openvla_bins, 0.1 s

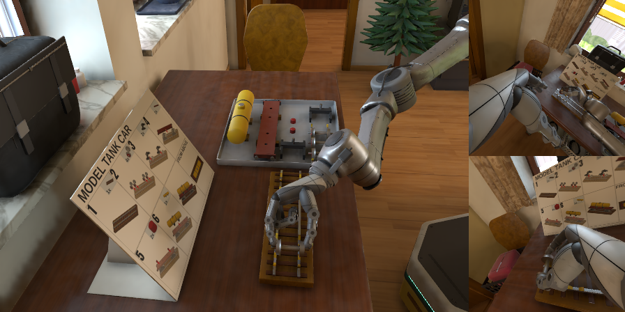R 110 169 819, -10 94 -34, -98 -4 18, 34, tips 13 15 134, 17 81 136, 7 48 68, -11 46 60. L 455 34 634, -45 9 89, 75 -50 43, 104, tips 9 10 133, 25 -112 135, 6 -113 135, -11 -113 131. Base. Camera 707, -5 -81 -58

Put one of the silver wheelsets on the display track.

128 130 129 128 128 128 45 128 128 128 128 128 128 128 128 128 128 128 128 128 128 128 128 128 128 255 128 128 128 128 128 128 128 128 128 128 128 128 128 128 128
